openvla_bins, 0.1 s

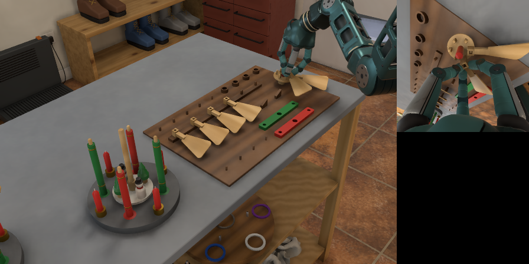R 268 -184 1252, -19 78 59, 70 53 -48, 5, tips 0 -5 153, 18 10 151, -5 3 153. Base. Camera 690, -5 -80 -60

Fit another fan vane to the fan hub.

128 129 128 128 128 128 48 128 128 128 128 128 128 128 128 128 128 128 128
